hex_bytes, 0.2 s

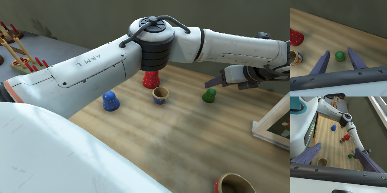R 231 38 9, -48 62 62, 55 -34 77, 128. L 292 356 385, -7 82 57, 99 0 12, 65. Base. Head 33 48. Camera 448, 0 75 67, 100 0 0

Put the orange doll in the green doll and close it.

8008008008008008000007FF80880A8008008007E8800800800800800
